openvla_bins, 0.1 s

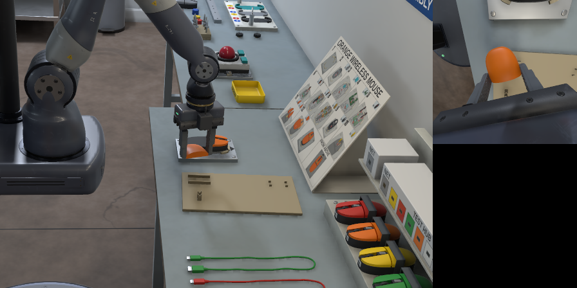R -49 16 1713, -8 88 46, 91 -11 39, 56. Base. Camera 1697, 8 -88 -46

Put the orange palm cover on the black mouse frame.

130 121 141 131 98 112 108 128 128 128
